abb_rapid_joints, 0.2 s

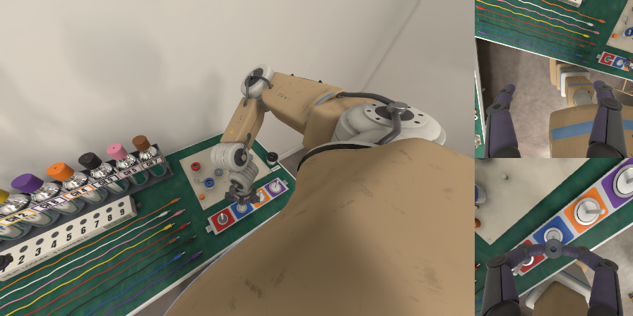R joints 81 31 -125 131 -71 -34 -23, 224 -273 72, 6 -10 -99, -85 -53 0, 23, tips 0 -21 130, 0 19 130. L joints 141 25 -98 115 -84 47 -91, 294 183 448, 0 0 -100, 0 -100 0, 126, tips 0 75 146, 0 -74 147. Torso joints 557. Base. Head -49 51. Camera 67 -58 666, 41 -48 -77, -76 -65 0
T_ROB_R: MoveAbsJ [81.4,31.2,-124.7,131.0,-70.7,-34.1,-23.5], vmax, fine, tool0;
T_ROB_R: g_MoveTo 23.4;
T_ROB_R: Set_thumb [0.0,-20.9,130.1];
T_ROB_R: Set_index [0.0,19.2,130.3];
T_ROB_L: MoveAbsJ [141.4,25.2,-97.8,114.7,-83.7,47.5,-91.0], vmax, fine, tool0;
T_ROB_L: g_MoveTo 126.1;
T_ROB_L: Set_thumb [0.0,74.6,146.0];
T_ROB_L: Set_index [0.0,-74.0,146.6];
Set_torso [557.4];
Set_base [0.0,0.0,0.0];
Set_head [-49.3,50.6];

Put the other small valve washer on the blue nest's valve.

T_ROB_R: MoveAbsJ [79.3,31.5,-125.0,128.5,-69.1,-35.6,-26.3], vmax, fine, tool0;
T_ROB_R: g_MoveTo 8.8;
T_ROB_R: Set_thumb [0.0,-16.2,127.6];
T_ROB_R: Set_index [0.0,11.9,127.1];
